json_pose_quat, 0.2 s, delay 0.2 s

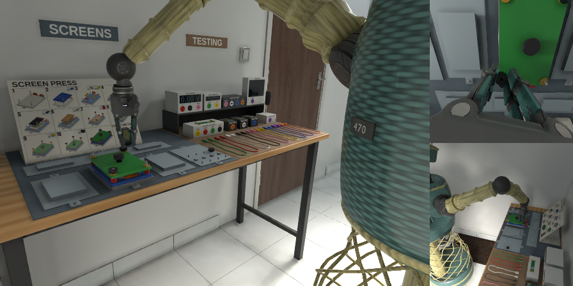R 681 -491 89, -1 0 -100, 95 32 -1, 21. Base. Camera 487 412 349, -10 -95 -29, -99 10 3
{"arm": {"position": [0.681, -0.491, 0.089], "rotation": [0.004, -0.581, -0.814, 0.006], "gripper": 0.021}, "base": [0.000, 0.000, 0.000]}

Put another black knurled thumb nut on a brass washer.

{"arm": {"position": [0.762, -0.456, 0.086], "rotation": [0.001, -0.411, -0.912, 0.002], "gripper": 0.000}}
